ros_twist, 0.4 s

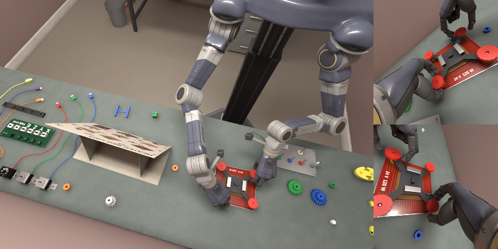R 611 -39 46, 0 -1 -100, 39 92 -1, 47, tips 15 16 124, 23 78 126, 6 78 126, -10 40 66, -22 40 59. L 472 98 48, 0 -2 -100, -99 -12 0, 47, tips 15 -16 124, 24 -78 126, 7 -78 125, -10 -40 66, -22 -39 59. Base. Camera 789 -143 921, -45 -12 -88, -32 95 3

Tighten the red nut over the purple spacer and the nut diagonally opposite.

right_twist: {linear: {x: 0.002, y: 0.002, z: -0.001}, angular: {x: 0.01, y: 0.00, z: 0.89}}
right_gripper: {position: 0.047}
right_thumb: {thumb_x: 0.000, thumb_y: 0.000, thumb_z: 0.000}
right_index: {index_x: 0.000, index_y: 0.000, index_z: 0.000}
right_middle: {middle_x: 0.000, middle_y: 0.000, middle_z: 0.000}
right_ring: {ring_x: 0.000, ring_y: 0.000, ring_z: 0.000}
right_little: {little_x: 0.002, little_y: 0.000, little_z: 0.002}
left_twist: {linear: {x: 0.000, y: 0.000, z: 0.001}, angular: {x: 0.02, y: -0.01, z: 0.89}}
left_gripper: {position: 0.047}
left_thumb: {thumb_x: 0.000, thumb_y: 0.000, thumb_z: 0.000}
left_index: {index_x: 0.000, index_y: 0.000, index_z: 0.000}
left_middle: {middle_x: 0.000, middle_y: 0.000, middle_z: 0.000}
left_ring: {ring_x: 0.000, ring_y: 0.000, ring_z: 0.000}
left_little: {little_x: 0.000, little_y: 0.000, little_z: 0.000}
cmd_vel: {linear: {x: 0.000, y: 0.000}, angular: {z: 0.000}}
